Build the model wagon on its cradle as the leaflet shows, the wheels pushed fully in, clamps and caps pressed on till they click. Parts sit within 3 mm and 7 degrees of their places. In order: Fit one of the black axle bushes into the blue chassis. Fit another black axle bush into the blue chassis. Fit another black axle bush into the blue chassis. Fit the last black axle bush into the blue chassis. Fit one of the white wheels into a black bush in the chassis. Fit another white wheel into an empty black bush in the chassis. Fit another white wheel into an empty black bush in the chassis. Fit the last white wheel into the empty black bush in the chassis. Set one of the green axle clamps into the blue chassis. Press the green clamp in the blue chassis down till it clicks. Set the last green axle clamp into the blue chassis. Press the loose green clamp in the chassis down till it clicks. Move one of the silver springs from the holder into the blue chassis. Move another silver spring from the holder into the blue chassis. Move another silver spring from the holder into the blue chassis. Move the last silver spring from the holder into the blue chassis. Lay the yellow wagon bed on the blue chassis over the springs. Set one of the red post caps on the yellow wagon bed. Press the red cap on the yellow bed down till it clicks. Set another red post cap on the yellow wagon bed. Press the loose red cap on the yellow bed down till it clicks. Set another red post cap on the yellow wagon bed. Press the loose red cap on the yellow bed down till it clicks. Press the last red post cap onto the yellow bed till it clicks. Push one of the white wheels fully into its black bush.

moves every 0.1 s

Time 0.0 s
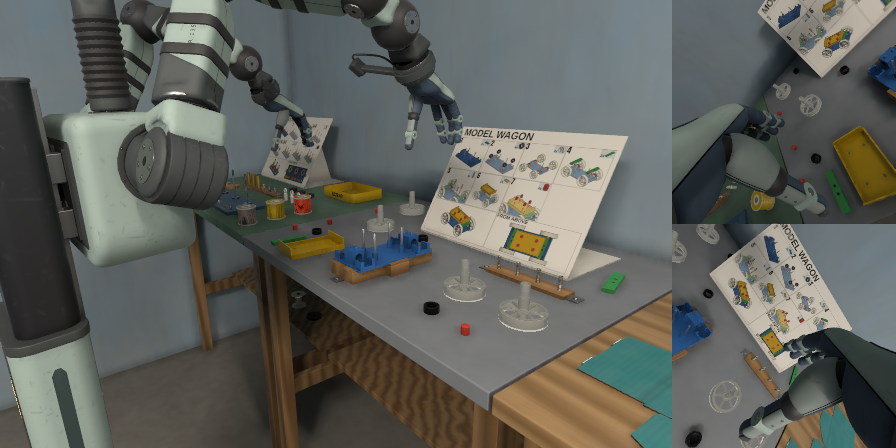C516 R540519446501600500576499565081t513490603i518589604m503590605r489590602e459454433 L475526512500600500423500436080t513510603i518411604m503411605r489410602e397458518

R499499499 L499499499
R499497500 L499497500
R499491500e501493501 L499492500e501493501
R498484500e501484501 L499484499e501484501
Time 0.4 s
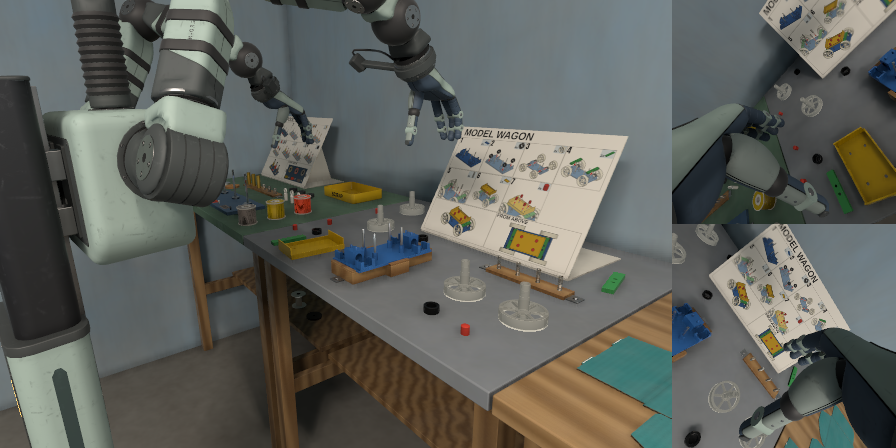C516 R540517446501600500576500565081t513490603i518589604m503590605r489590602e458453433 L475524512500600500424500436080t513510603i518411604m503411605r489410602e397457518

R498478499e501479500 L499478499e501479500
R499474499e500479499 L498474499e499478499
R499474499e500479499 L498474499e499479499
R499478499e501480500 L499478500e501480500
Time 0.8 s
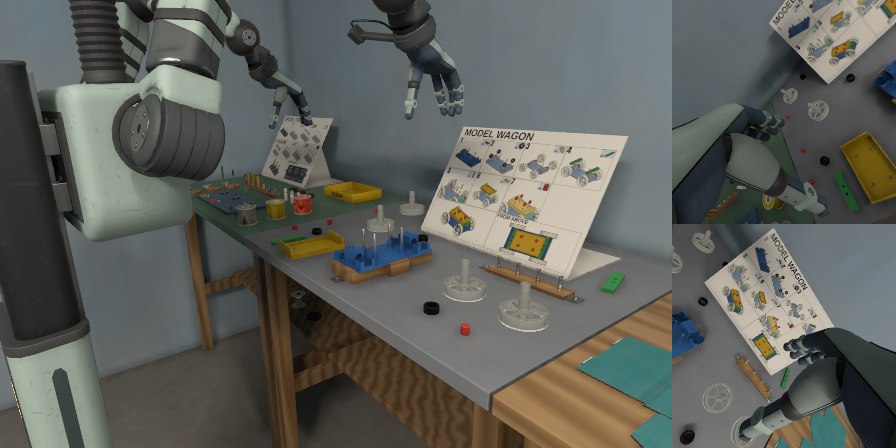C516 R540506445501600500576500565081t513490603i518589604m503590605r489590602e458443432 L475513512500600500424500436080t513510603i518411604m503411605r489410602e396447518

R499480500e502480501 L500481500e502481501
R499480500e501480501 L499481500e502481501
R499480500e501480501 L499480499e501480501
R499479499e501480500 L499479499e501480500
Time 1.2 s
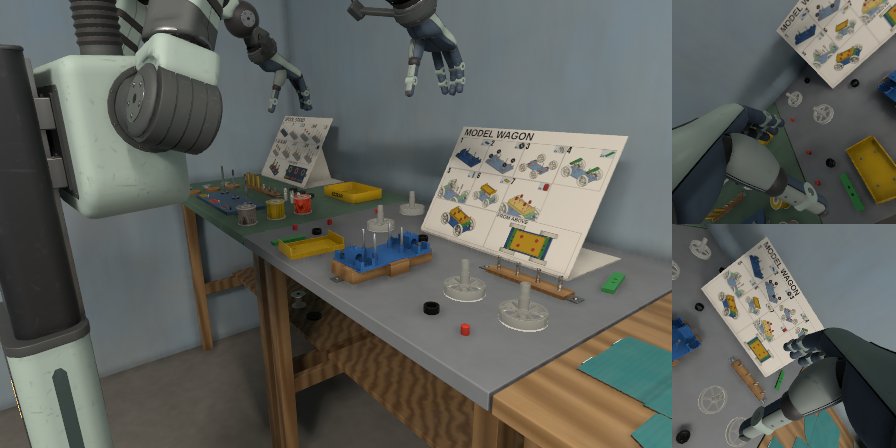C516 R540497446501600500576500565081t513490603i518589604m503590605r489590602e458434432 L475504512500600500424500436080t513510603i518411604m503411605r489410602e396438518

R498480499e501480501 L499479499e501480500
R499484499e502481502 L498484499e502481502
R499491500e503487503 L498491500e503488503
hold
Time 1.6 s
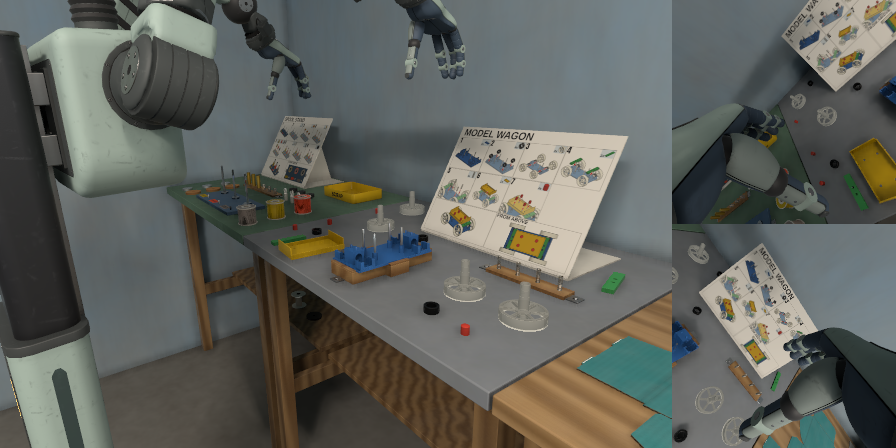C516 R540492446501600500576500565081t513490603i518589604m503590605r489590602e459426433 L475499512500600500423500436080t513510603i518411604m503411605r489410602e397430518

L500500500
hold
hold
hold
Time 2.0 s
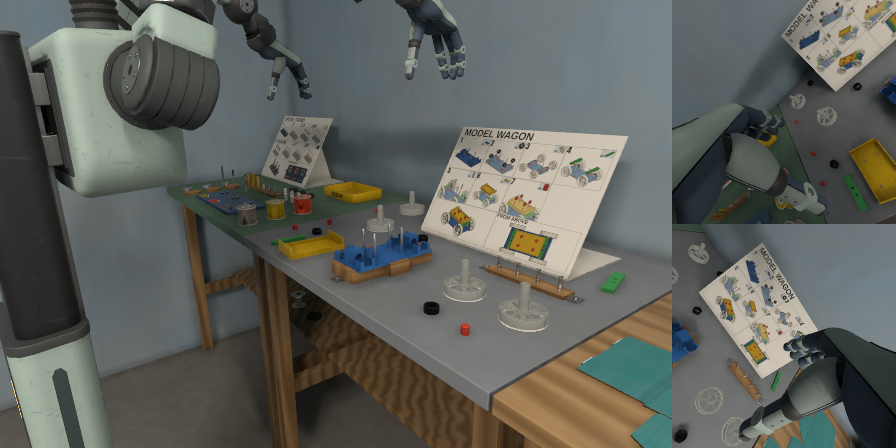C516 R540492446501600500576500565081t513490603i518589604m503590605r489590602e459426433 L475499512500600500424500436080t513510603i518411604m503411605r489410602e397430518

Rm500499500
Ri498500500m500484499r500491501
Ri496500500m500463488r500464495
Ri496500500m501452468r502446473
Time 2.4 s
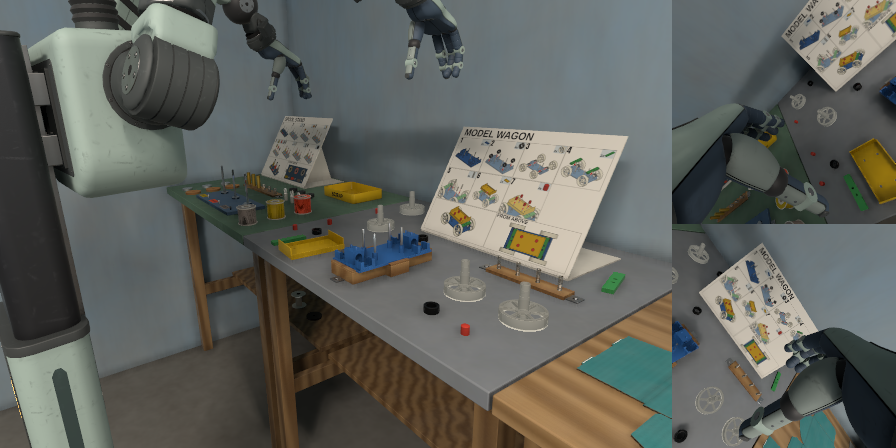C516 R540492446501600500576500565074t513490603i515589604m503563600r489567602e459426433 L475499512500600500424500436080t513510603i518411604m503411605r489410602e397430518

Ri497500500m502463463r502455456
Rm502483472r502479463
Rr501496480
Rm500499494r500499494
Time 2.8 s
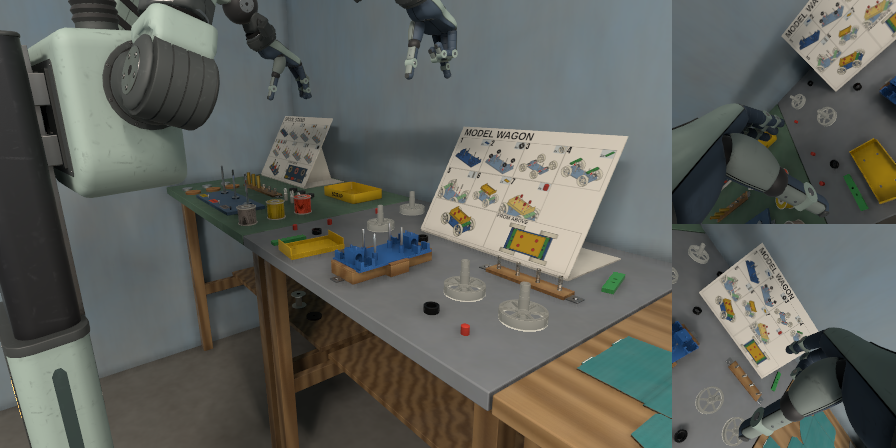C516 R540492446501600500576500565061t513490603i513589604m505537566r492533560e459426433 L475499512500600500424500436080t513510603i518411604m503411605r489410602e397430518

Rm500500496r500500495
Lm500501500
Li498500500m500516499r500509501
Li497500500m500537488r500536496
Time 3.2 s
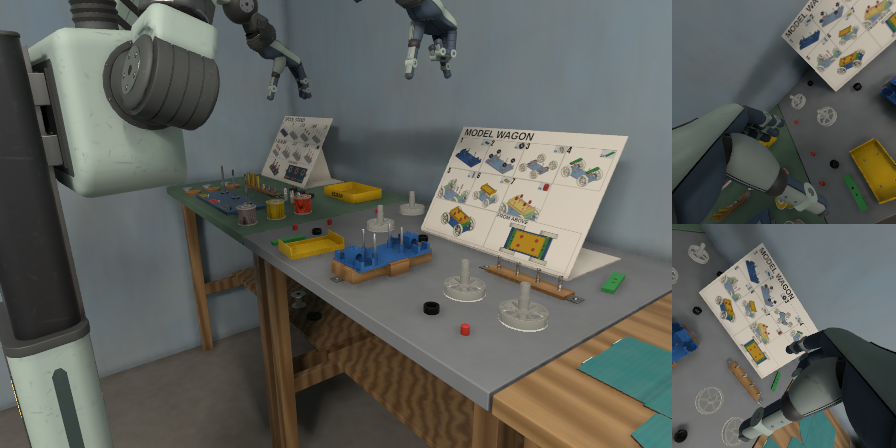C516 R540492446501600500576500565061t513489603i513589604m505537563r491534556e459426433 L475499512500600500424500436080t513510603i517411604m503419605r489415603e397430518

Li496500500m501548468r502554473
Li497500500m502537463r502545457
Li498500500m502517472r502522461
Lm501504487
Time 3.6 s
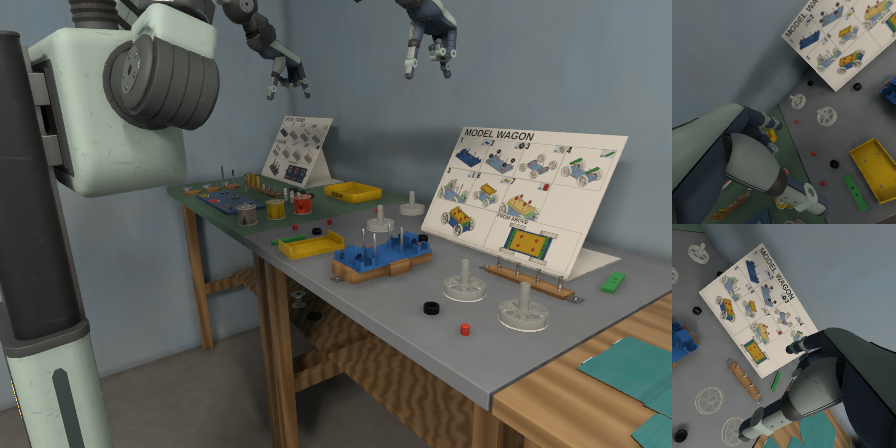C516 R540492446501600500576500565061t513489603i513589604m505537563r491534556e459426433 L475499512500600500424500436060t513510603i513411604m505463568r491467562e397430518

Lm500501494r500501493
Lm500500496r500500496
R500506506t500504501i500497501 L499506502502503500500t500497501i500504501
R501516518t500507501i500493501 L501516507506507502500t500493501i500507501r500499498
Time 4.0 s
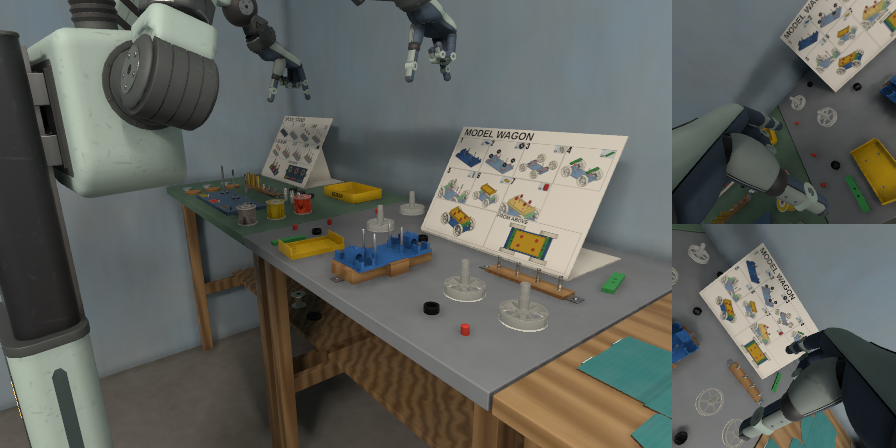C516 R540494448501600500576499565059t513491604i513587604m505537563r491534556e459427434 L475501512499600503421501438058t513509604i513414605m505463563r491467556e397431519

R502526528t500510501i500490501 L502528513509510503500t500490501i500510501
R503533532499499498500t500511500i500490500e508510516 L503537516511512503500t500489500i500510500
R502536533498497497500t500511500i500490500e508508511 L503541516511512503500t500489500i500510500
R501536532498496495500t500511500i500490500e510508508 L502541514511512503500t500489500i500510500
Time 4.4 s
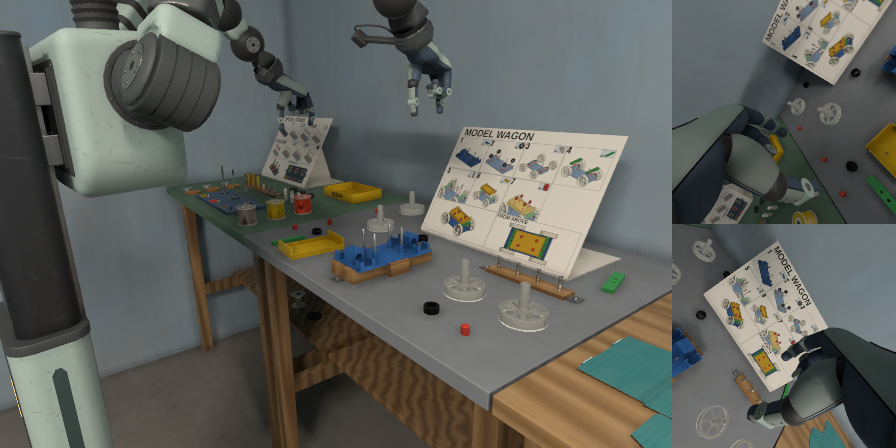C516 R543509462503600498574499567039t513504604i513574605m505537563r491534556e463431440 L477517520497598519412506453038t513496604i513426605m505463563r491466556e404435522

R501537532497495493500t500507500i500494500e512508508 L502541514512513503500t500489500i500506500
R500537532497494492500t500506500i500494500e515509509 L502542514512513503500t500495500i500506500
R501537532496493492500i500495500e518512510 L502543515512513503500t500497500i500505500
R501538533495492491500t500503500e521515511 L503544516512513503500t500497500
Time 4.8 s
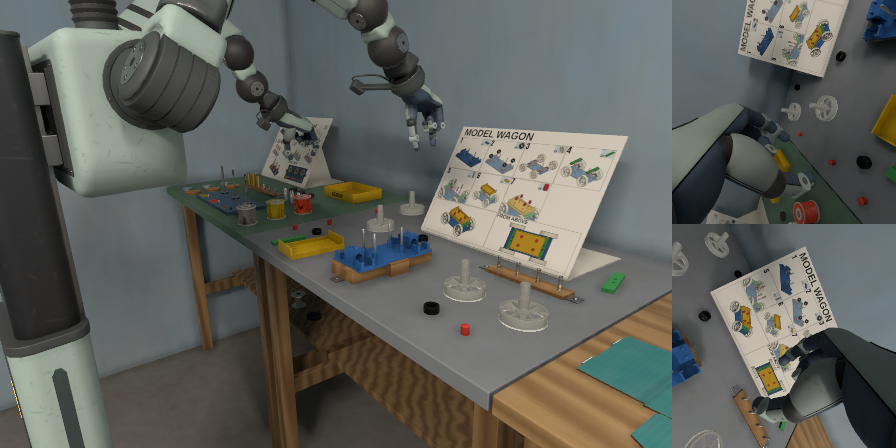C516 R544526476515599492567496574028t513511604i513567605m505537563r491534556e469435443 L479536527498593537404509474027t513489605i513434605m505463563r491466556e414444526

R501538533495491490500t500499500i500499500e522518512 L503544516512513503500i500504500
R501537532495491490500t500509499i500491499m500500498r500500499e523522514 L502544515512513503500t501486498i501514498m500500498r500500498
R501537532495491489500t500501500i500499500m500500499e523526515 L502543515512513503500t500499500i499500500m500500499r501500500
R501537532495491489500t500505500i500496500e524530516 L502543515512513503500m500500501
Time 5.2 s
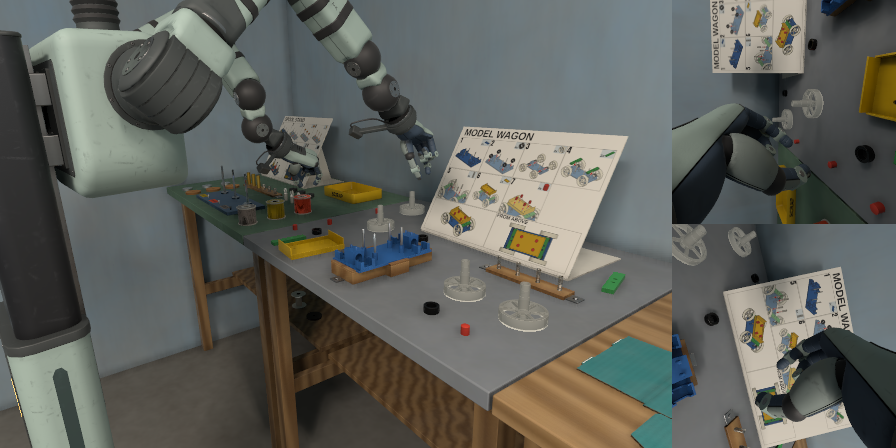C516 R546543491531594487555493583022t513515604i513562605m505537562r491534555e479444448 L481555534503584553400507495017t513481604i513440605m505463561r492466555e423457531

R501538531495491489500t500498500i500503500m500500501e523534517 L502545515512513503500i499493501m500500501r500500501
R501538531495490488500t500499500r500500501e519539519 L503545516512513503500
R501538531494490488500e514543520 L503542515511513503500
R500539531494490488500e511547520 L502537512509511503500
